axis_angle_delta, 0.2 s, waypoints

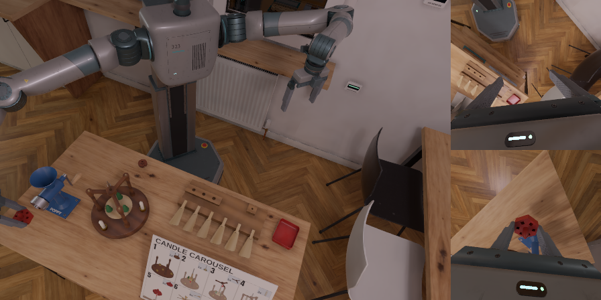R 391 -792 79, 2 31 -95, -100 6 0, 59. L 499 316 406, 0 0 -100, 0 100 0, 128. Base. Camera 1081 -379 1185, -50 33 -80, 44 89 10

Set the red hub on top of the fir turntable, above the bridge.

right position: 0.0 -1.2 7.5; gripper: 5.4
left position: 0.0 0.1 0.0; rotation: -0.83 -0.55 -0.07 0.1
base: -0.1 0.0 0.0
